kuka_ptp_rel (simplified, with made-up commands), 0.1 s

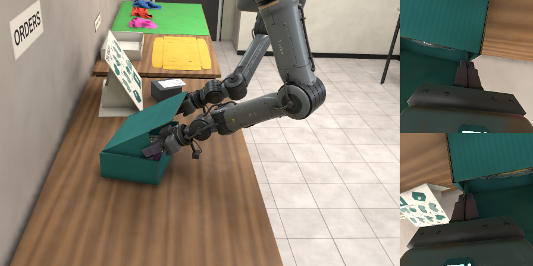R joints -17 21 -58 88 55 -15 26, 315 -141 127, 84 -6 -54, 8 100 2, 7. L joints -28 11 -33 91 29 -5 10, 332 131 126, 84 -6 -55, 6 100 -2, 6. Torso joints 683. Base. Camera 79 1286 863, 7 -87 -49, -99 -10 5

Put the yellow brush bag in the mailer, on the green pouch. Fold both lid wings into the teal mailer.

R: GRIP(0.4)
L: GRIP(22.3)
